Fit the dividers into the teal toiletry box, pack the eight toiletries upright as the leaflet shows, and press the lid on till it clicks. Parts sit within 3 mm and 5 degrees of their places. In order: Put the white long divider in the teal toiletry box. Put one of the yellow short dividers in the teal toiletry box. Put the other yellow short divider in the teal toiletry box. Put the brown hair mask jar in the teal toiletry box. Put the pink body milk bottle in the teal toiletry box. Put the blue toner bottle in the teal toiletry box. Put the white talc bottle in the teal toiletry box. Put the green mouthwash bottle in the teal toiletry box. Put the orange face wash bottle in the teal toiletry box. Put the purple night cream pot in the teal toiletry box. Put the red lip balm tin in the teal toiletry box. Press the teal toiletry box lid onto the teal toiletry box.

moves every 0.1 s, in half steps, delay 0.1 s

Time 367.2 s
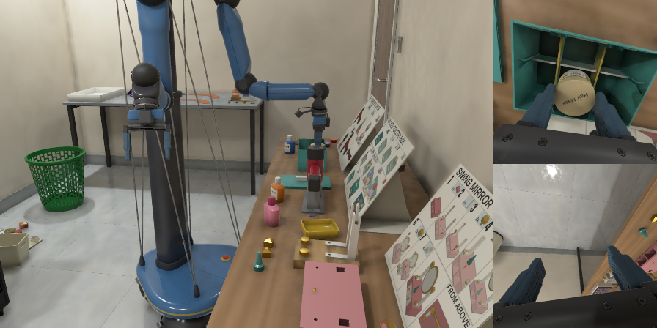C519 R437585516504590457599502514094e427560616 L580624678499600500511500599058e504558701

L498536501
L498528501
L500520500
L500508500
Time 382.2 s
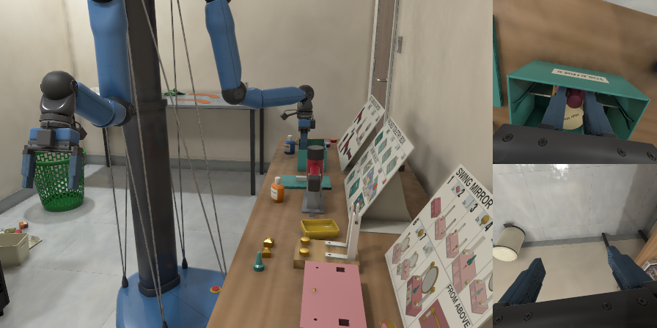C519 R394585465496590457600502494094e405560565 L565625680500600500513500599028e493559648

L499444503500498500500
L498438508501496497500
L494446526503486494500
L490462547507474492500
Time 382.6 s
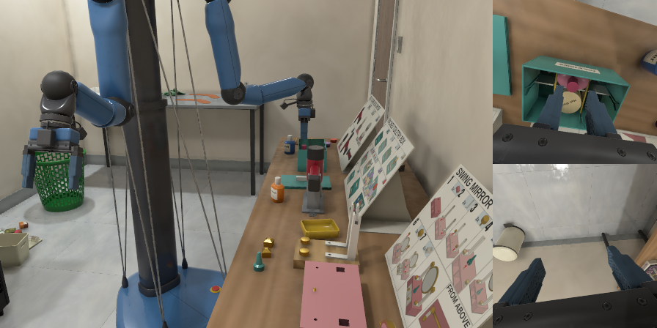C519 R394585465496590457600502494094e405560565 L565612681502600500510499599042e492559647

L487476558509470488500
L488486560510470485500
L488492560508468486500
L488494560507468484500
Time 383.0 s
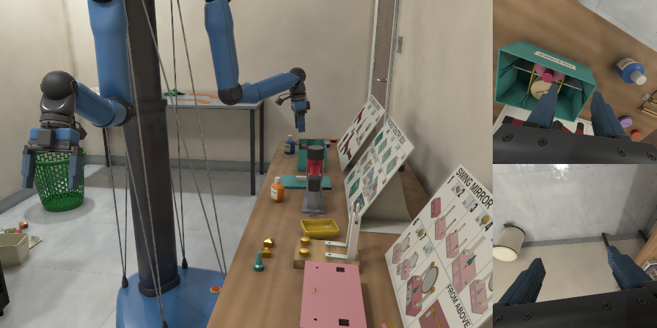C519 R394585465496590457600502494094e405560565 L562608694511599508487493599050e489559647

L488496560507468484500
L486498561507468484500
L486498561506470483500
L488498560504470482500
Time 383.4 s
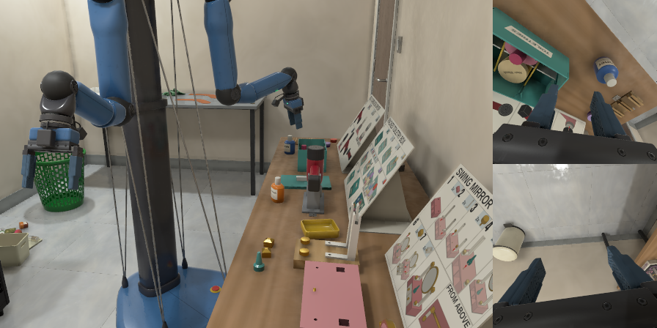C519 R394585465496590457600502494094e405560565 L559607709521596518460492591050e486560647

L488500560504470482500
L488502560504470482500
L487512555502472483500
L491522549503476485500
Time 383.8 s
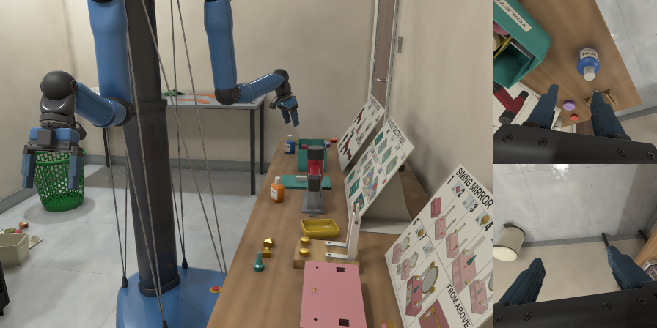C519 R394585465496590457600502494094e405560565 L557607720529593524442497581050e486560648

L494534531501486490500
L496538514500494496500
L497524504
hold
